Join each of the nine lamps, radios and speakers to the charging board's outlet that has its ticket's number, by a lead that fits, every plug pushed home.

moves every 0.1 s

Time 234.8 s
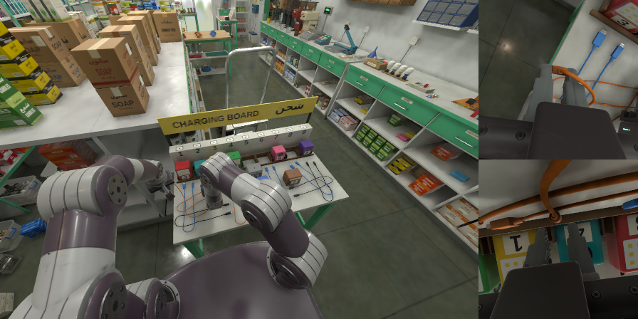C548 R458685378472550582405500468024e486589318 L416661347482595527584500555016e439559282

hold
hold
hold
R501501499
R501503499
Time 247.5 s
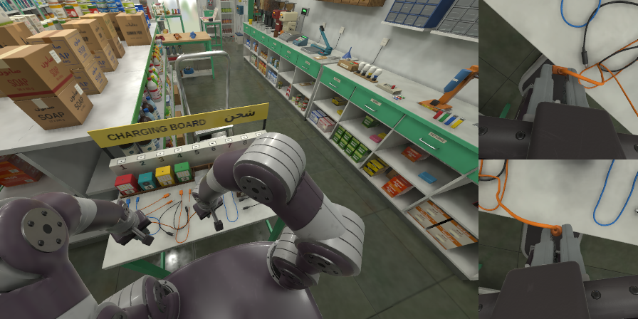C548 R470658320488598515578499563011e512547288 L411659297489599509563500577016e439544259

R485496544509511505500e495511511 L493495517502501501500e494498510
R484495551510512505500 L491494521502501502500e493499512
R484495552511512506500 L489493523502502502500e492498515
R483494553512513506500 L489493525502502502500e492499515
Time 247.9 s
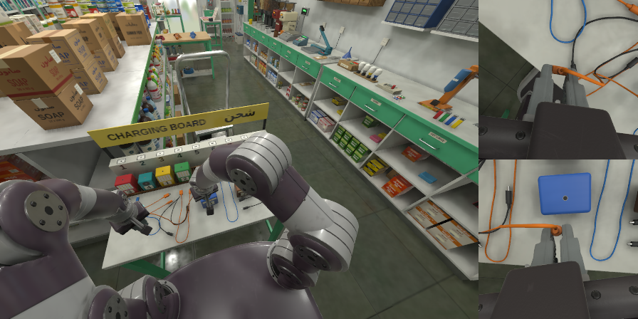C548 R463657341485594530587498549011e509552294 L407656306487599511565500576016e436543264

R484495551511513506500 L489493525502501502500e493501513
R485496549511512505500 L489492525502501502500e494502512
R487502542509509505500 L489492523502501502500
R490509533507507504500 L490493521502501502500
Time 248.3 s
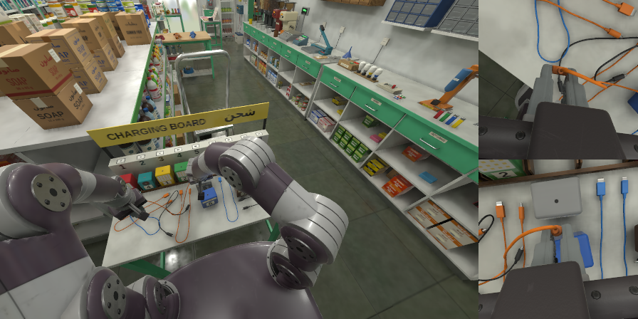C548 R456656361485588545594499533011e504560301 L402653316485598514566500575016e433543269

R494513521505504502500 L492494518502501502500
R497515511503502501500 L495495513
R499512504 L498497506501501501500
R500509501 L499498502
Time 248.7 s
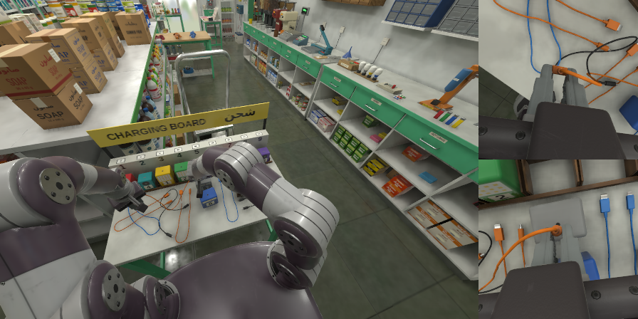C548 R454663367486586549596499529011e501567304 L399651322483597515567500574016e432544272

R501504500
hold
hold
hold
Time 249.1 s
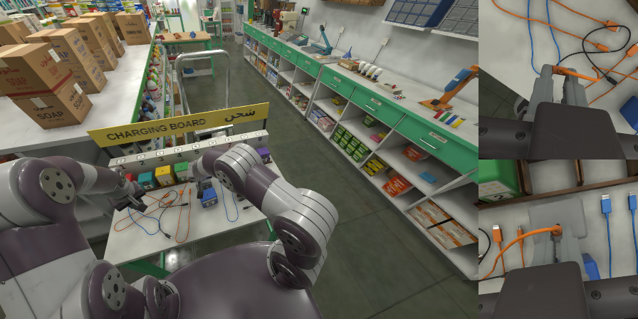C548 R454664368486586549596499529011e501568304 L399651323483597516568500574016e432544272

hold
hold
hold
hold
